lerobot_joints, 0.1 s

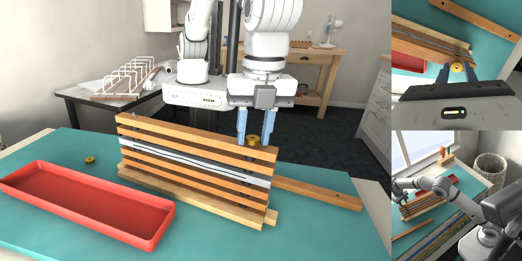R joints -31 48 66 0 66 -168, 640 344 217, 0 0 -100, -31 95 0, 36. Torso joints 546. Base. Camera 1041 370 429, -84 -30 -45, -34 94 1
{"j1.pos": -30.7, "j2.pos": 47.7, "j3.pos": 66.4, "j4.pos": -0.1, "j5.pos": 65.9, "j6.pos": -167.6, "grip.pos": 33, "t1.pos": 546.0, "forward.pos": 0.0, "left.pos": 0.0, "turn_left.pos": 0.0}

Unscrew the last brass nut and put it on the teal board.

{"j1.pos": -30.7, "j2.pos": 47.6, "j3.pos": 66.6, "j4.pos": 0.0, "j5.pos": 65.9, "j6.pos": -160.8, "grip.pos": 38, "t1.pos": 546.0, "forward.pos": 0.0, "left.pos": 0.0, "turn_left.pos": 0.0}
